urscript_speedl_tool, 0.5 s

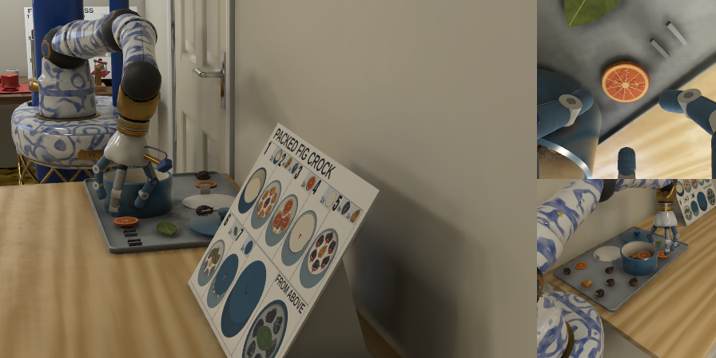R -286 488 1679, -22 97 14, -86 -12 -49, 67, tips 0 -42 147, 36 21 146, -36 21 146. Base. Camera 1341, 0 25 97, 100 -1 0

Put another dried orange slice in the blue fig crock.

speedl(in_tool([0.006, -0.005, 0.044, 0.01, -0.01, 0.02]), a=5)
rq_move(134)
set_thumb([0.000, 0.000, 0.000])
set_index([0.000, 0.000, 0.000])
set_middle([0.000, 0.000, 0.000])
set_base([0.000, 0.000, 0.000])
